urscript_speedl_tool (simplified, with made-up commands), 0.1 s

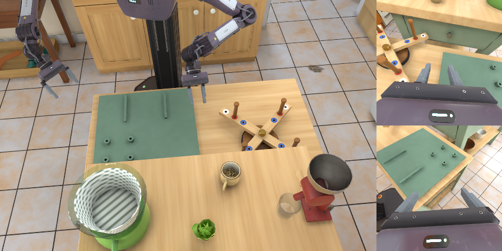R -595 1079 980, 55 71 -45, -58 -6 -81, 110. L 10 1073 882, 14 61 -78, -98 -1 -19, 44. Camera 1268, -3 82 58, 100 3 0

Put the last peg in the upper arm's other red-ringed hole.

halt
